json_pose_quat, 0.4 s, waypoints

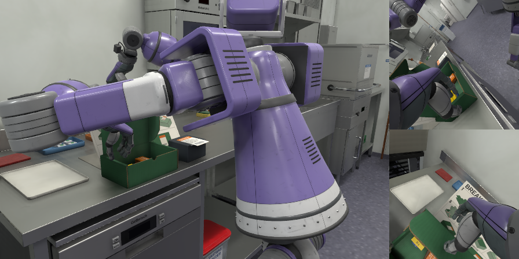R 547 25 1162, -26 -5 -96, 95 18 -26, 57, tips 15 11 124, 21 83 125, 4 83 125, -12 83 122. L 402 148 1022, 26 -1 -97, 2 100 0, 27, tips 15 -25 124, 21 -68 125, 4 -68 125, -13 -68 121. Base. Camera -368 671 1344, 64 -73 -26, -75 -66 1
{"right": {"position": [0.547, 0.025, 1.162], "rotation": [0.085, -0.632, -0.764, 0.102], "gripper": 0.057, "thumb": [0.015, 0.011, 0.124], "index": [0.021, 0.083, 0.125], "middle": [0.004, 0.083, 0.125], "ring": [-0.012, 0.083, 0.122]}, "left": {"position": [0.402, 0.148, 1.022], "rotation": [0.130, 0.012, 0.991, -0.002], "gripper": 0.027, "thumb": [0.015, -0.025, 0.124], "index": [0.021, -0.068, 0.125], "middle": [0.004, -0.068, 0.125], "ring": [-0.013, -0.068, 0.121]}, "base": [0.000, 0.000, 0.000]}

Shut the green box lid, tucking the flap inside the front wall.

{"right": {"position": [0.537, 0.028, 1.151], "rotation": [0.085, -0.633, -0.763, 0.102], "thumb": [0.015, 0.012, 0.124], "ring": [-0.012, 0.084, 0.122]}, "left": {"position": [0.406, 0.167, 1.021], "gripper": 0.025, "thumb": [0.016, -0.027, 0.124], "index": [0.021, -0.067, 0.125], "middle": [0.003, -0.068, 0.125], "ring": [-0.013, -0.065, 0.121]}}
